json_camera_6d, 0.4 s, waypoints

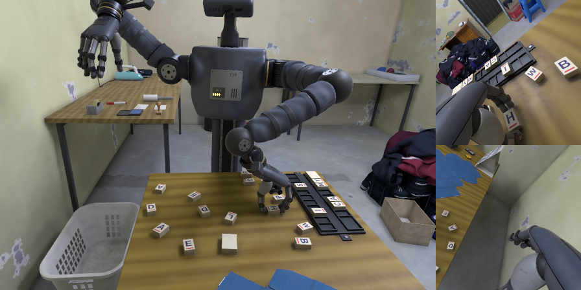R -287 -199 727, -3 93 38, -14 37 -92, 96, tips 15 -12 123, 21 106 124, 4 106 125, -13 107 122, -28 104 102. L 155 175 770, -3 93 38, -99 3 -15, 38, tips 15 -19 125, 24 -73 125, 6 -72 126, -10 -41 66, -21 -39 59. Base. Camera 465, 3 -93 -38
{"right": {"position": [-0.287, -0.199, 0.727], "rotation": [0.990, 0.080, -0.116, -0.137, 0.368, -0.920], "gripper": 0.096, "thumb": [0.015, -0.012, 0.123], "index": [0.021, 0.106, 0.124], "middle": [0.004, 0.106, 0.125], "ring": [-0.013, 0.107, 0.122], "little": [-0.028, 0.104, 0.102]}, "left": {"position": [0.155, 0.175, 0.770], "rotation": [0.150, 0.376, -0.915, -0.988, 0.030, -0.149], "gripper": 0.038, "thumb": [0.015, -0.019, 0.125], "index": [0.024, -0.073, 0.125], "middle": [0.006, -0.072, 0.126], "ring": [-0.010, -0.041, 0.066], "little": [-0.021, -0.039, 0.059]}, "base": [0.000, 0.000, 0.000]}

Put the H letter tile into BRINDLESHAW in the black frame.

{"right": {"position": [-0.287, -0.199, 0.727], "rotation": [0.990, 0.080, -0.116, -0.138, 0.368, -0.919], "gripper": 0.096, "thumb": [0.015, -0.012, 0.123], "index": [0.021, 0.106, 0.124], "middle": [0.004, 0.106, 0.125], "ring": [-0.013, 0.107, 0.122], "little": [-0.028, 0.104, 0.102]}, "left": {"position": [0.156, 0.174, 0.768], "rotation": [0.150, 0.375, -0.915, -0.988, 0.031, -0.150], "gripper": 0.018, "thumb": [0.014, -0.021, 0.125], "index": [0.024, -0.065, 0.125], "middle": [0.006, -0.068, 0.126], "ring": [-0.010, -0.041, 0.066], "little": [-0.021, -0.039, 0.059]}, "base": [0.000, 0.000, 0.000]}
